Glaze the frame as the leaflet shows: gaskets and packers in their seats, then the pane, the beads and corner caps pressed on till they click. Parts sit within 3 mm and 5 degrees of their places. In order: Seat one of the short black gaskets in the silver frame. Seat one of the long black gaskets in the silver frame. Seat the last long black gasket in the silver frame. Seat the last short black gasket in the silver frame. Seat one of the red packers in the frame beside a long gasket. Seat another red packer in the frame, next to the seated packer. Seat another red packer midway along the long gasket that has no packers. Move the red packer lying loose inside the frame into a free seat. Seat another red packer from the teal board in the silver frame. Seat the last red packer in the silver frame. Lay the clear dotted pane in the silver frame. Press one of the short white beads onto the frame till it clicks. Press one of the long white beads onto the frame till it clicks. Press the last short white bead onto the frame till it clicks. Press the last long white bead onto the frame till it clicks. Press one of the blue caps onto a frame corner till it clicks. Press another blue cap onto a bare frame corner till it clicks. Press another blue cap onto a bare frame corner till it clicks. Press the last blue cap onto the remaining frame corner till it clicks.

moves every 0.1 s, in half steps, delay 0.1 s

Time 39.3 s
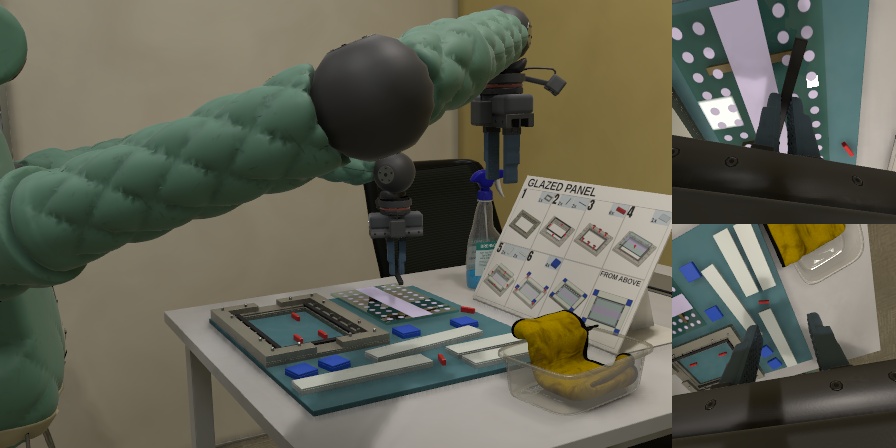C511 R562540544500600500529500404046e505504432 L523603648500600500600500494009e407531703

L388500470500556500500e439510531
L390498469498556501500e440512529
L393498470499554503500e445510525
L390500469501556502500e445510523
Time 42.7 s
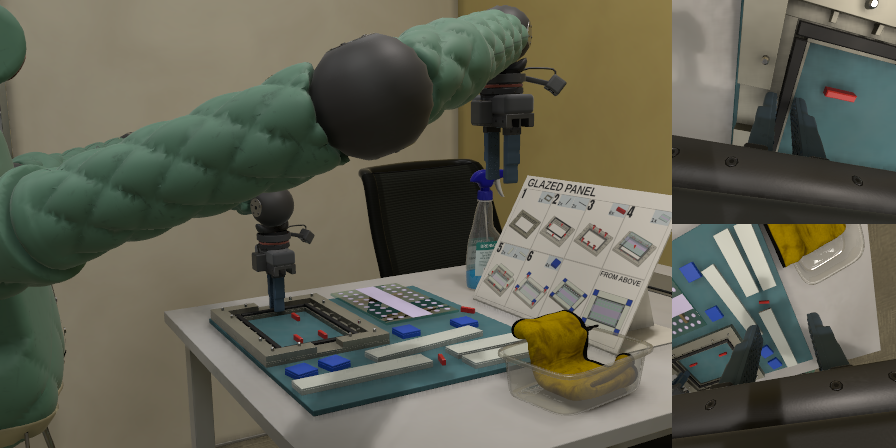C511 R562540544500600500529500404046e505504432 L465616633500600500544500410016e373540717

L499490498
L499478498
L503462492e517484494
L512448481e529474491
L525456465500502500530
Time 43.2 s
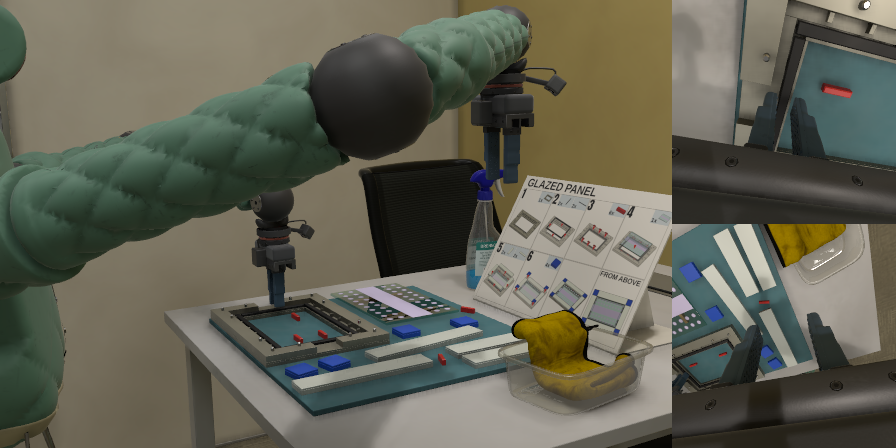C511 R562540544500600500529500404046e505504432 L465612632500600500545500410016e373538717

L539484449
L539510451500502500500
L525526469
L508528486
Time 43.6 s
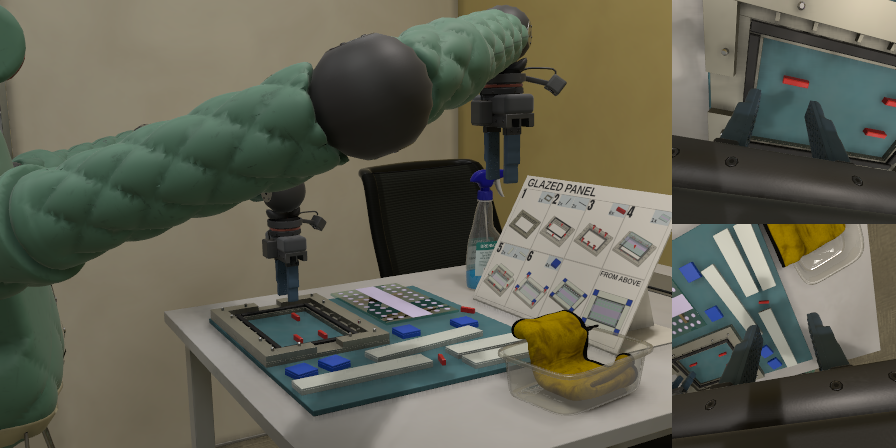C511 R562541544500600500529500404046e505504432 L472608624500600500543500410046e384535713

hold
hold
hold
hold
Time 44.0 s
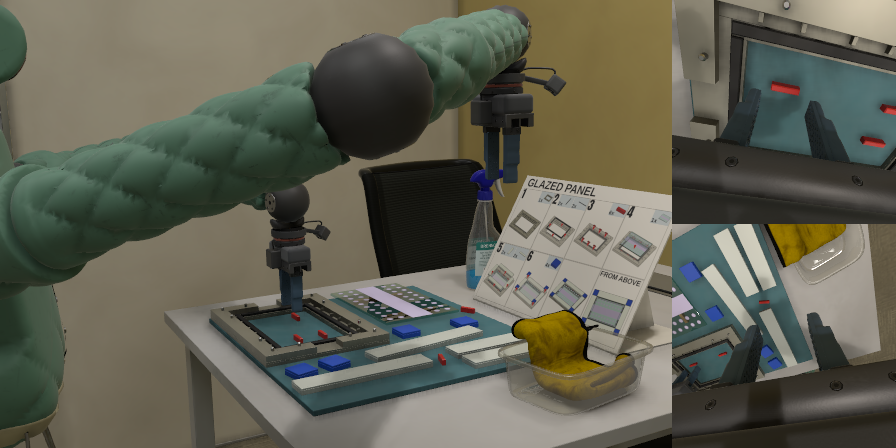C511 R562540544500600500529500404046e505504432 L473612623500600500543500410046e387537713

L499508498
L497518499500498500500e513508495
L497520499e513506495
L497516499
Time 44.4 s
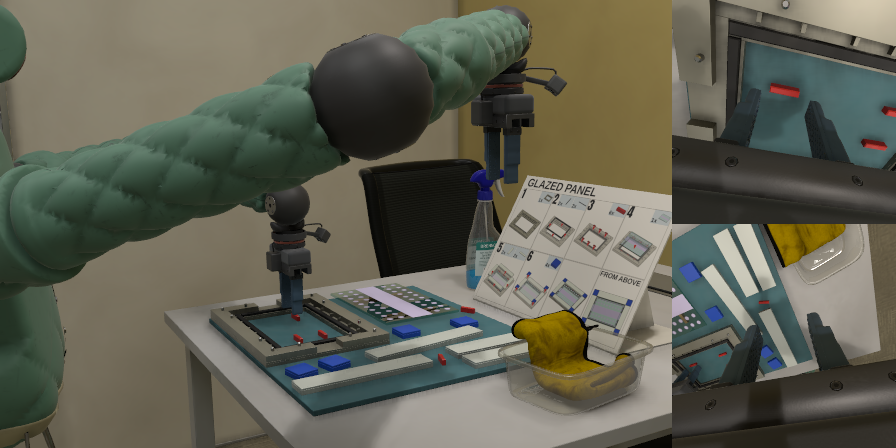C511 R562541544500600500529500404046e505504432 L473615622500600500544500410046e387537712

L497508499
L499500498
hold
L499498498502500499479
hold
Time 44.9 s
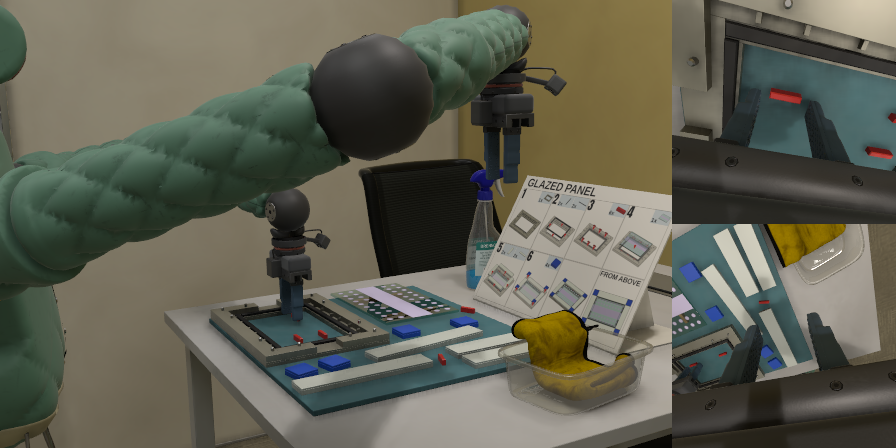C511 R562540544500600500529500404046e505504432 L473617623500600500544500410046e388538712

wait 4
L499496498500500500493
L499496498500500500504
hold
hold
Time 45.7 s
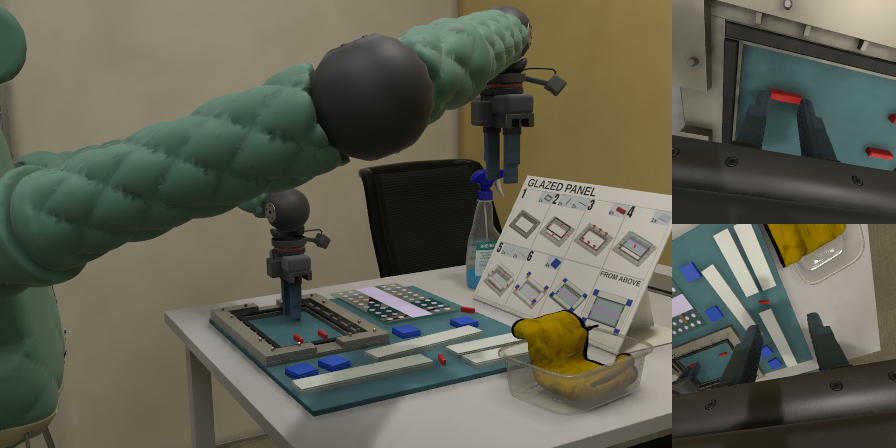C511 R562540544500600500529500404046e505504432 L473617623500600500544500410029e388538712

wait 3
L500474500
L503450503
L521436516
L541442529500502500500
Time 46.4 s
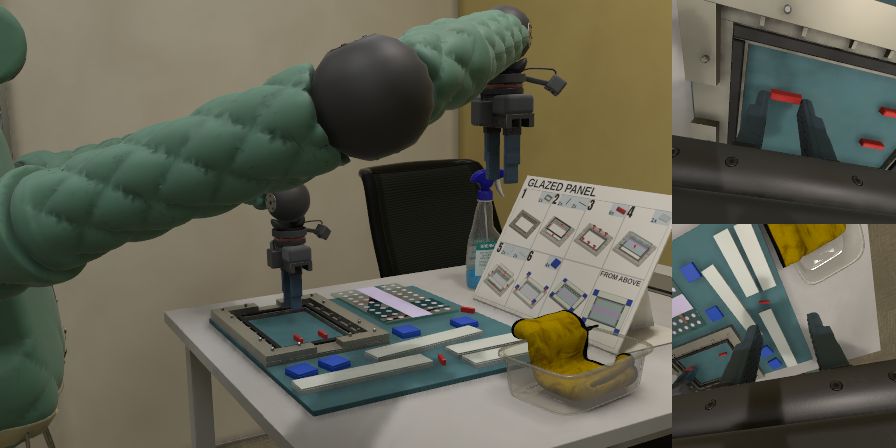C511 R562541544500600500529500404046e505504432 L474610623500600500544500410029e387536712

L550472537e517492494
L548506536500502500500e524504491
L531526525e518510496
L511530513
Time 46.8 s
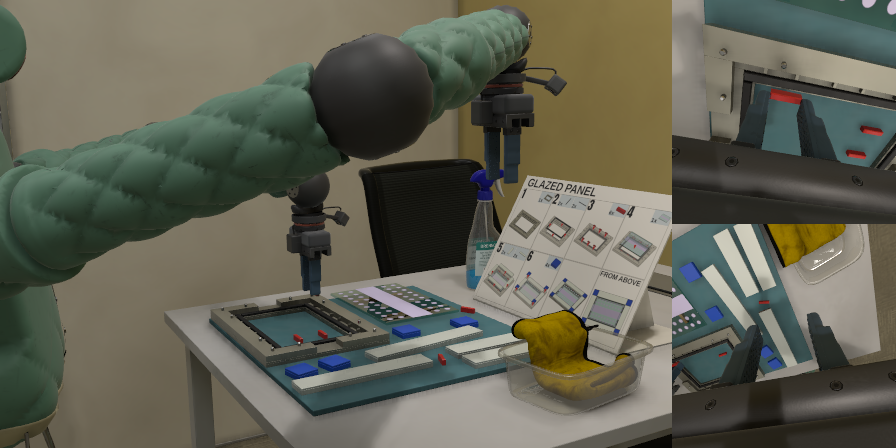C511 R562541544500600500529500404046e505504432 L484607631500600500543500410029e388534712

L500518504502498499500
L497506499
hold
hold
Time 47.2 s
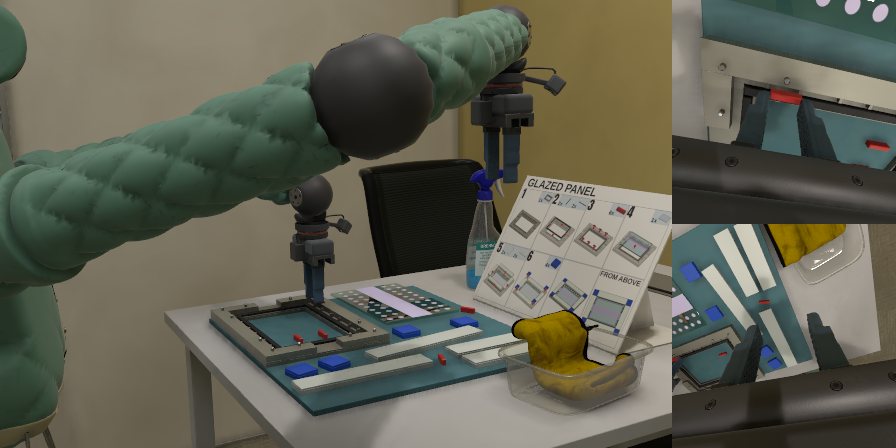C511 R562540544500600500529500404046e505504432 L484611632500600500543500410029e389535712

L500500500
L501506502
L501510504
L501510502
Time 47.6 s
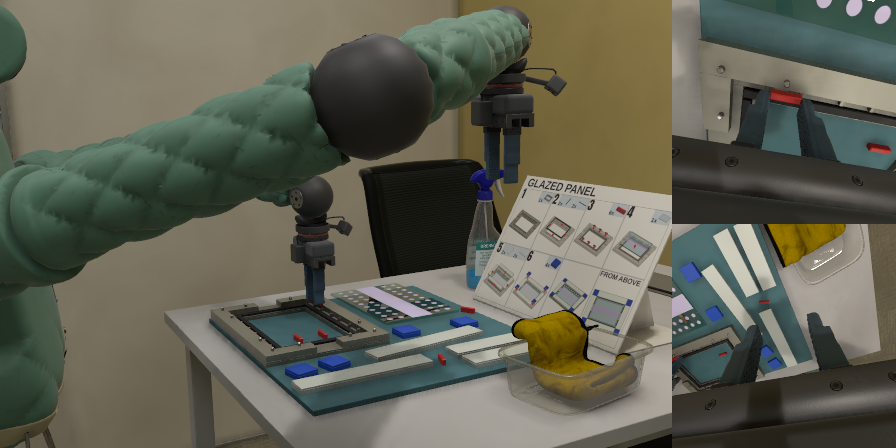C511 R562541544500600500529500404046e505504432 L485612632500600500543500410029e389536712

L500510500
L500510500
L500506500
hold
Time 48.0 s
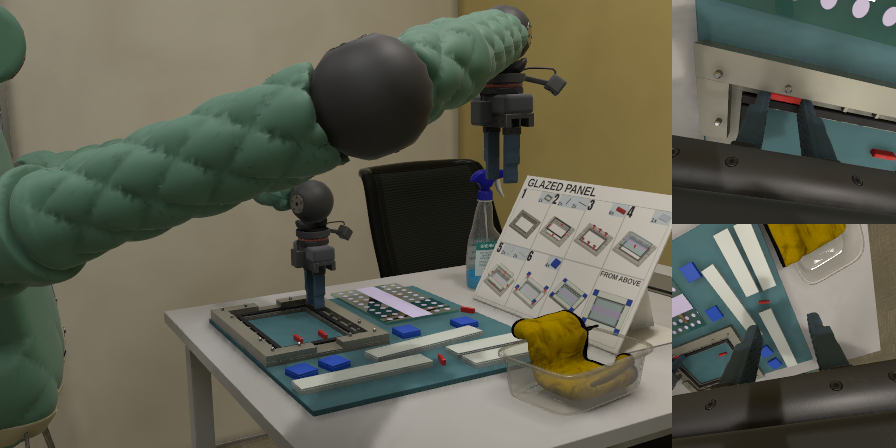C511 R562540544500600500529500404046e505504432 L485615633500600500544500410029e389537712

hold
L500500500500498500510
L500500500500498500508
hold
hold
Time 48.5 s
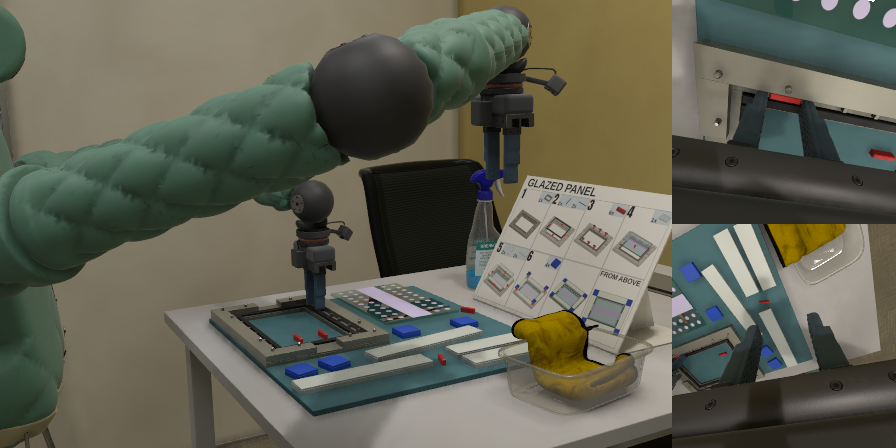C511 R562541544500600500529500404046e505504432 L485615633500600500544500410038e389537712

L497492499
L499474498
L514454497500498500500
L538442494500494500500
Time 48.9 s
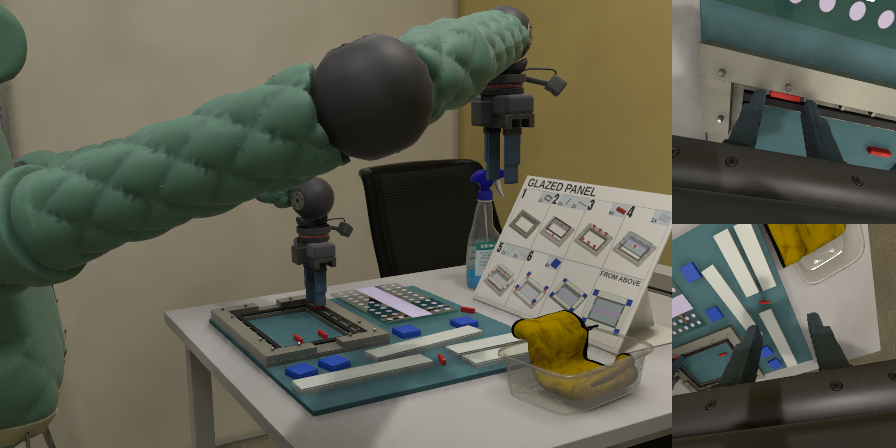C511 R562541544500600500529500404046e505504432 L486610633500600500545500411037e389536712

L567450490500488500509e562476472
L592472489502484499500e584484462
L606490488502480499500e593494457
L611496488500480500500e597500451
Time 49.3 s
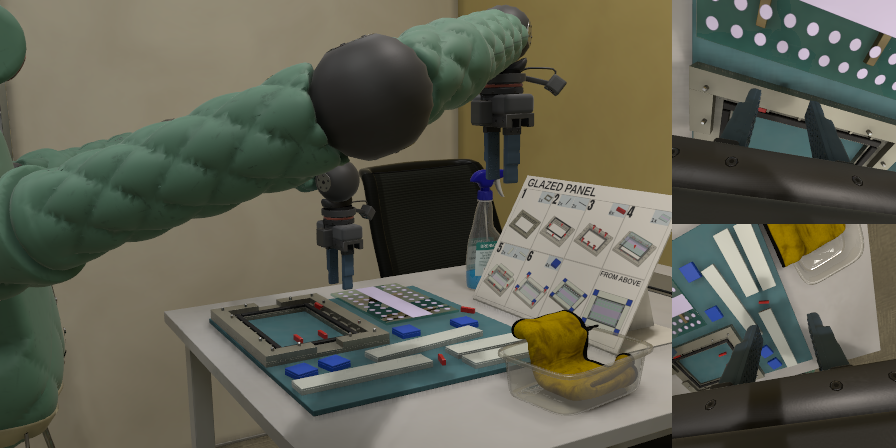C511 R562541544500600500529500404046e505504432 L504604631500600500554500416046e403532705

L609496489499480498500
L609496489501480497500
L609498489501480497500e590510443
L608498487501480497500e591506436
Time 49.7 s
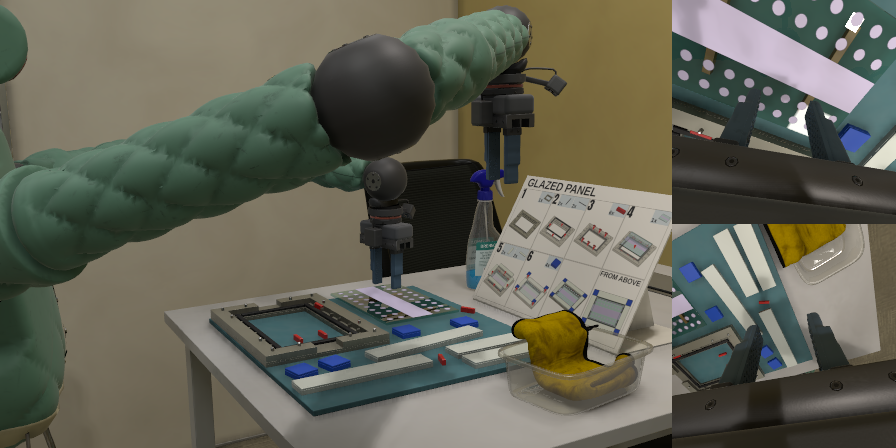C511 R562541544500600500529500404046e505504432 L525604629500600500565500424046e416532698

L609498489501480497500e590512432
L611498488500480500500e591518425
L609502489500480500500e588522422
L601514490501482497500e582526422
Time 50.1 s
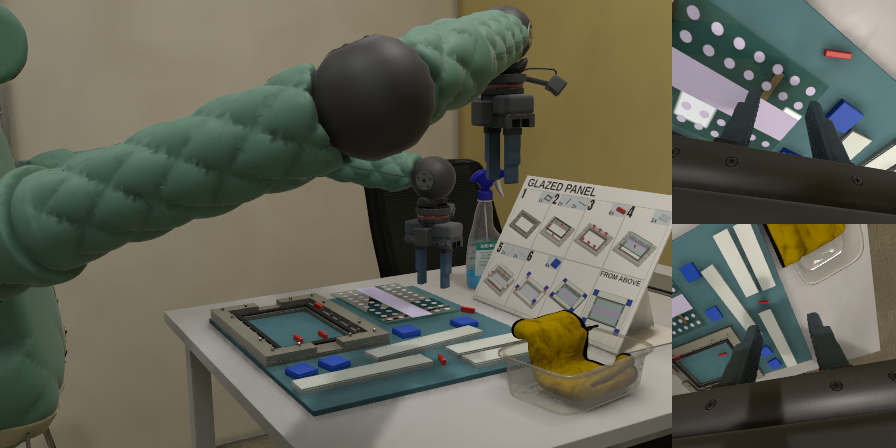C511 R562541544500600500529500404046e505504432 L548604627499600500575500434046e433532685

L579528494501484497500
L544540496
L515536501
hold
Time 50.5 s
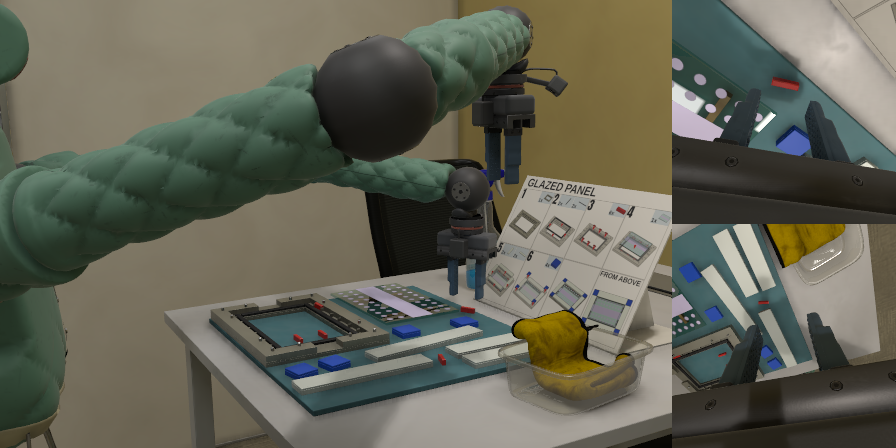C511 R562541544500600500529500404046e505504432 L562611626499600500580500441046e445537674

L497502503
hold
hold
hold
hold
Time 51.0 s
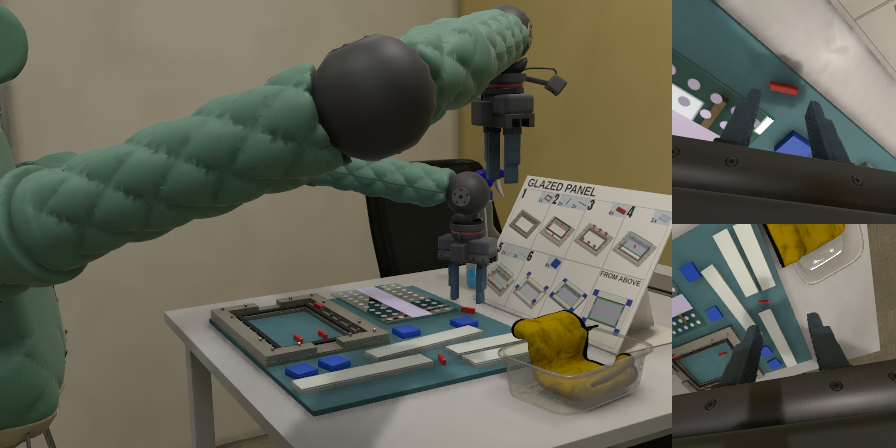C511 R562541544500600500529500404046e505504432 L562612626500600500580500441046e445538674

L497498503
L497498503
hold
hold
L497506497500498500497
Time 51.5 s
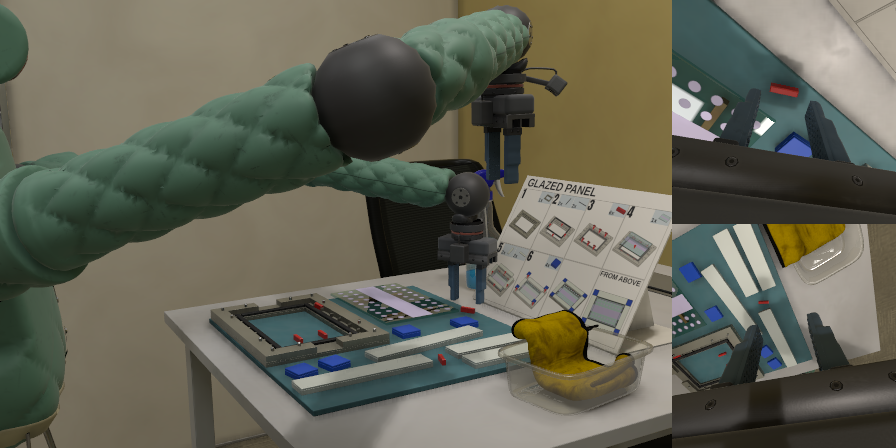C511 R562541544500600500529500404046e505504432 L562612626500600500580500441046e445538674

L498516494500498500497
L499518496
L497516499
L498508501
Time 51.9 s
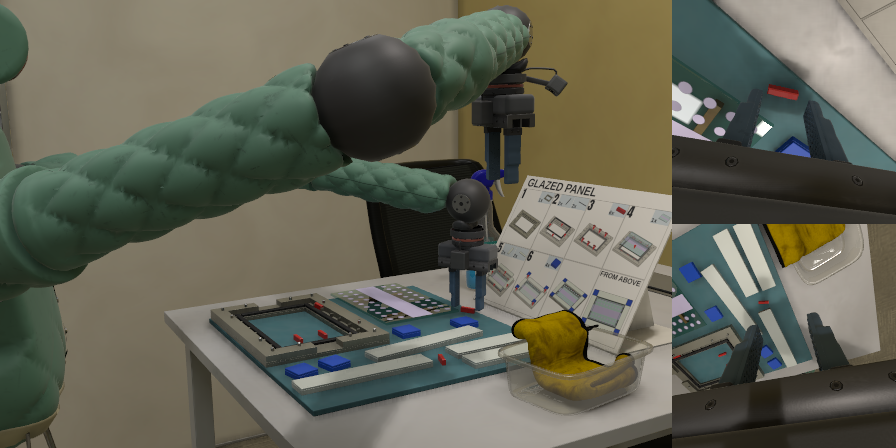C511 R562541544500600500529500404046e505504432 L562616625500600500581500441043e446540674

hold
hold
L496498501500500500482
hold
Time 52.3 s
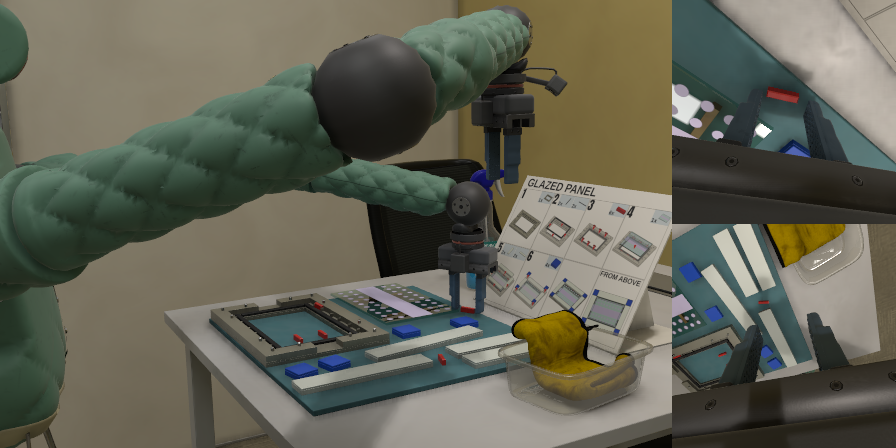C511 R562541544500600500529500404046e505504432 L562617625500600500581500441039e446541674

hold
hold
hold
L497496499499500498493
L497496499499500498504
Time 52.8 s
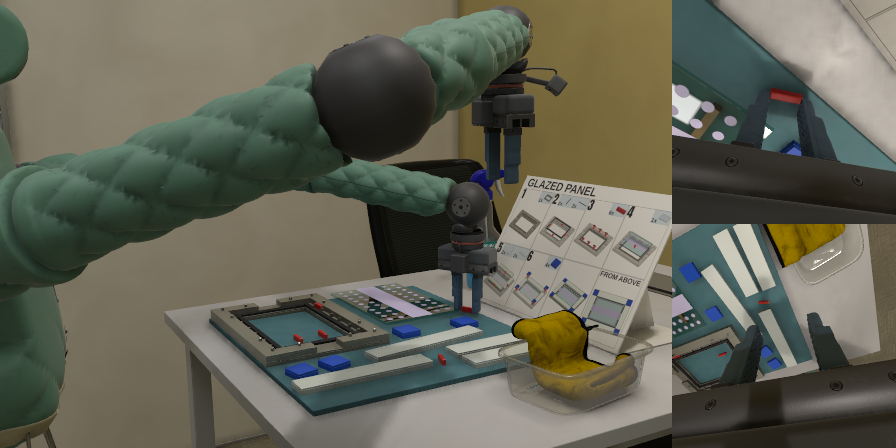C511 R562541544500600500529500404046e505504432 L562617625500600500581500441029e446541674

L498496501
Le515504484
hold
hold
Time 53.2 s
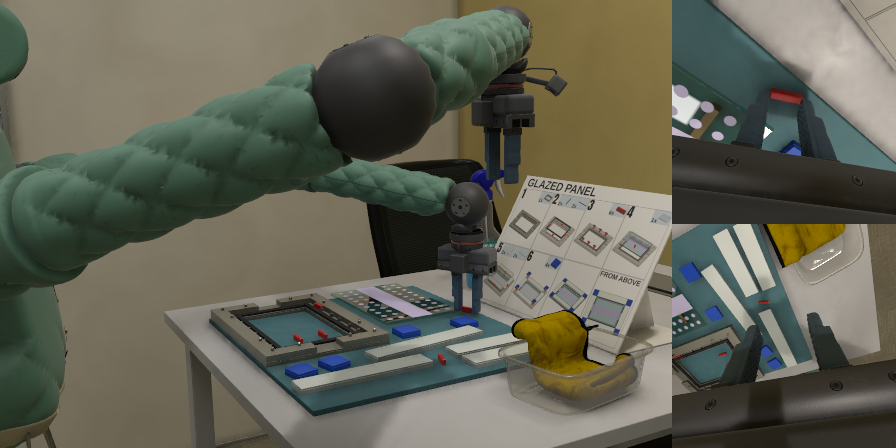C511 R562541544500600500529500404046e505504432 L562617625500600500581500441029e446539674

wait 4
L497496499
hold
hold
hold
L494470500500502500500
L487446499
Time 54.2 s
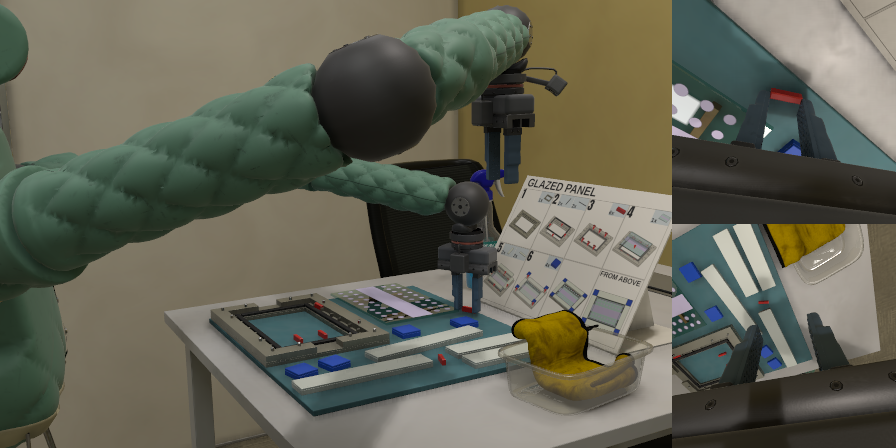C511 R562541544500600500529500404046e505504432 L562617625500600500581500441029e446539674

L464428494500506500500
L436434490500512500500e475472524
L414450488500516500500
L400476484501518502500
